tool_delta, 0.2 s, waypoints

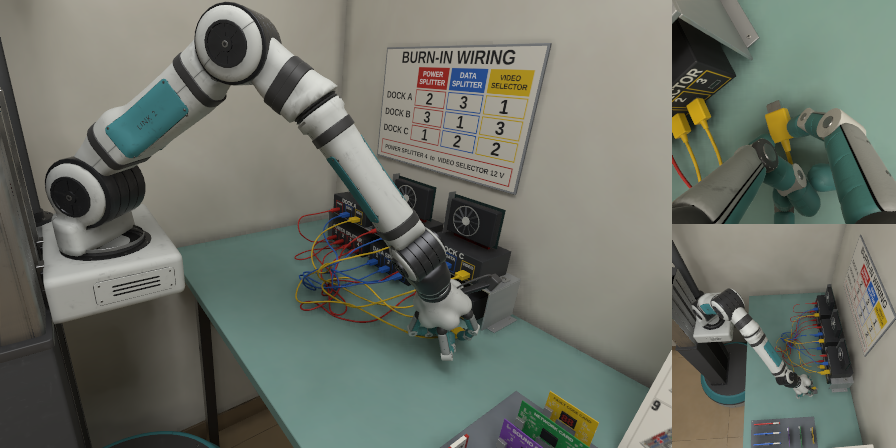R 263 465 638, 47 82 33, -67 57 -47, 39, tips 0 28 99, 14 -1 145, 16 22 108, -16 22 108, -18 -2 146. Base. Camera 1305, 2 36 93, 100 -6 0

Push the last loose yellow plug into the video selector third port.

R484489517503491486499t500499500i482501489m500500500r500500500l518503490 B500500500
